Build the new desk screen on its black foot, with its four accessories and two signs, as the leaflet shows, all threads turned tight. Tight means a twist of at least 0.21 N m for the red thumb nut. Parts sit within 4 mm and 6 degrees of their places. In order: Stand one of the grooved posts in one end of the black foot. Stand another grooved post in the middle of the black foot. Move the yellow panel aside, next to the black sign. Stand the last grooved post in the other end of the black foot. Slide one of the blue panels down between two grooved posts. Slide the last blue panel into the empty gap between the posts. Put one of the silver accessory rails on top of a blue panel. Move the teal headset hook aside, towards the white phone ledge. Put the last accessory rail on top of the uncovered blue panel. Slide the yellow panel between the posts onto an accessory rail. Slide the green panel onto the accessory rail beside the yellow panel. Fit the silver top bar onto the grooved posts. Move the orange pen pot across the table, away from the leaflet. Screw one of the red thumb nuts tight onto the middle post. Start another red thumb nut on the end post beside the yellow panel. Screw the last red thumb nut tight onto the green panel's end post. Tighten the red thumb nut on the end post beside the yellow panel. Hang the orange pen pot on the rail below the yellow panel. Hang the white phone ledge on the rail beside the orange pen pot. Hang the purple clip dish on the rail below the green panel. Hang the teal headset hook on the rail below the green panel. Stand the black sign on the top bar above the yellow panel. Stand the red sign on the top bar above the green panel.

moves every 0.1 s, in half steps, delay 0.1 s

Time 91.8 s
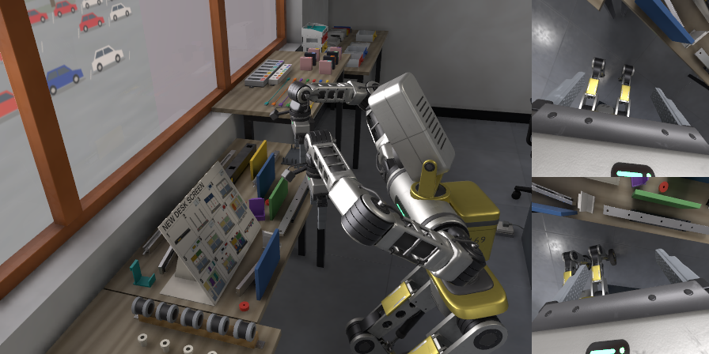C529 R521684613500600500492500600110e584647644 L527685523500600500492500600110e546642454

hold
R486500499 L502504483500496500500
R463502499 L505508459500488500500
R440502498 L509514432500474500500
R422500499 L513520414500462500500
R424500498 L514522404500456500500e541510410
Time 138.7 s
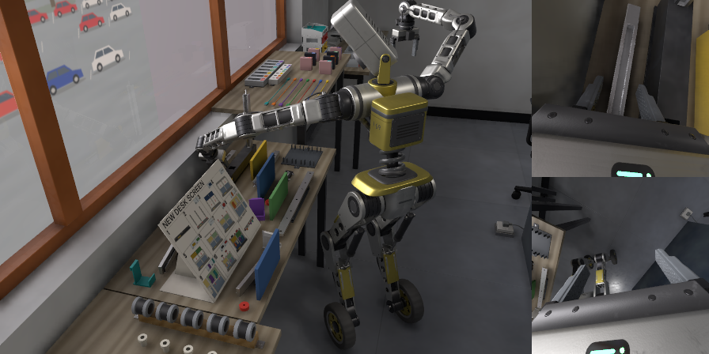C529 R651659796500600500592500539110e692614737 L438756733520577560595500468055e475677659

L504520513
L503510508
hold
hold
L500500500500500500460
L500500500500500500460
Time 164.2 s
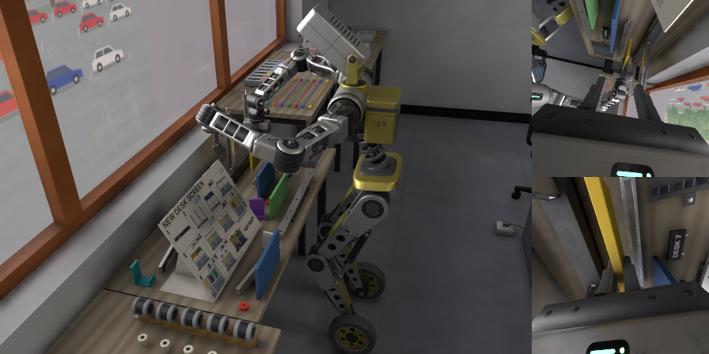C529 R482734730500600500596500471011e532649772 L463674637524564573405500532048e509658562

R510450492502502499500
R520428485
R531416481503504497500
R543416479505506496500
R555422475507506495500
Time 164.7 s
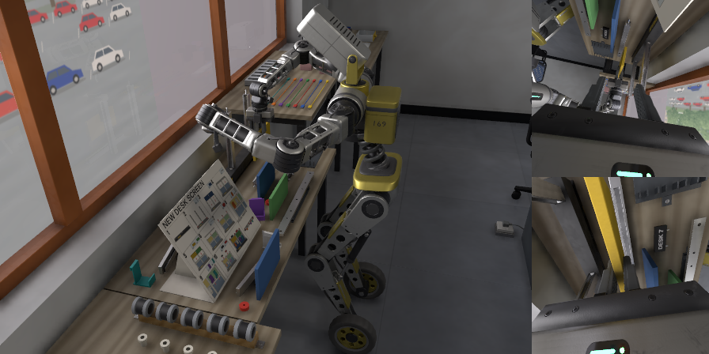C529 R487717726501600502595500468011e535641773 L463674637524564573405500532048e509658562

R568438470506508494500e520450495
R577456467504508494500e520456495
R585482464e517470500
R585506464
R578534462498498501500
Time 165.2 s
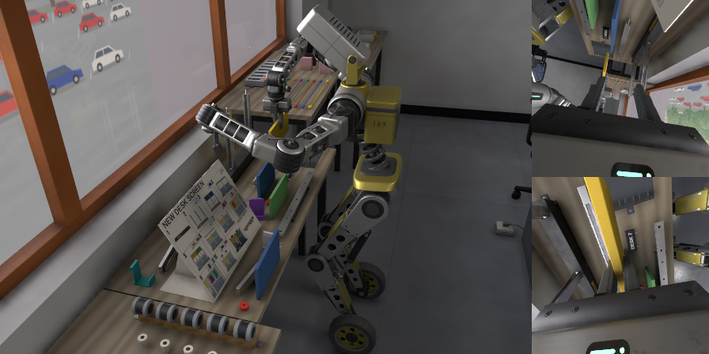C529 R508706717504600506593498464011e541629773 L463674637524564573405500532048e509658562

R567556462494496502500
R555572464492496503500
R542582468493496505500
R528588471495496504500e460538471
R519588474496496501500
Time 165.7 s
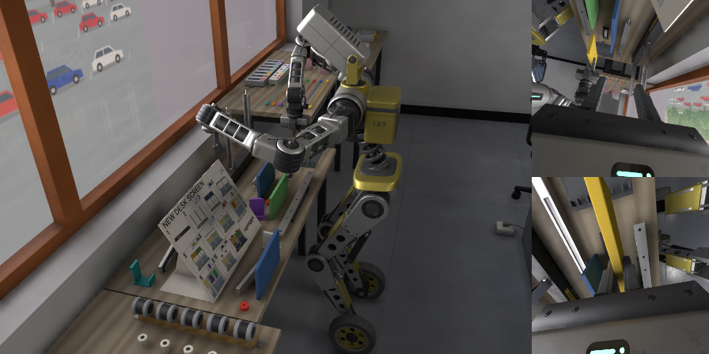C529 R523724708501600501594499467011e536634771 L463674637524564573405500532048e509658562

R508574480
R502552487
R500526494
R499508498
hold
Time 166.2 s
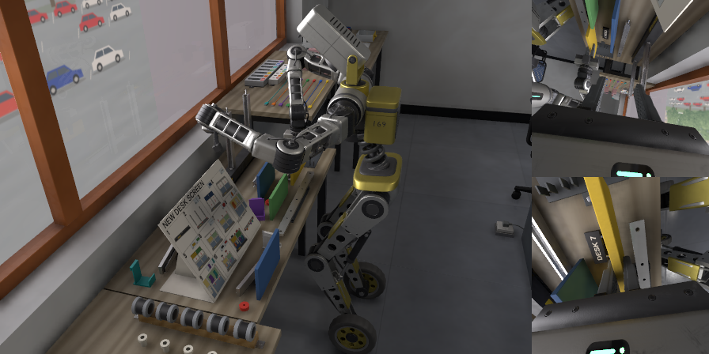C529 R525738704501600500595499468011e528644765 L463674637524564573405500532048e509658562

hold
R500514500
R502530499501500502500
R502532499
R500524500
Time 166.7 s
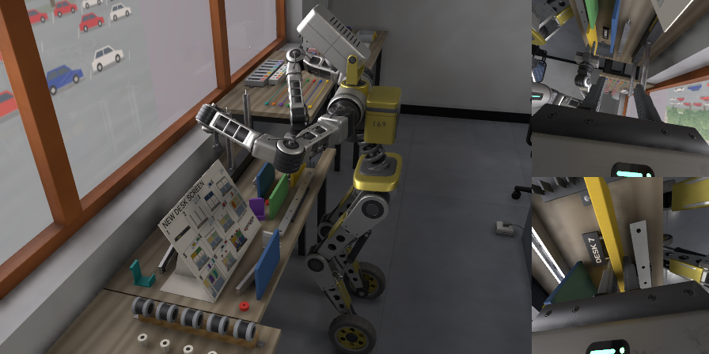C529 R525743704500600500595500468011e527647764 L463674637524564573405500532048e509658562

R500516500
R500512500
hold
R500504500500500500500
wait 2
R500504500500500500523
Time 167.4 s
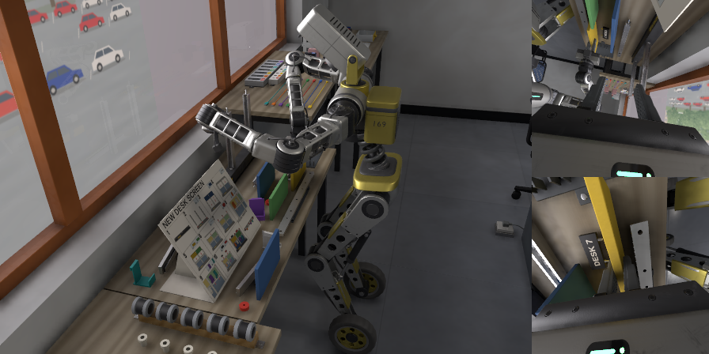C529 R525746704500600500595500468011e526650764 L463674637524564573405500532048e509658562

hold
hold
hold
R500486500 L511498507499492490500
R500462500 L527492518495478474500
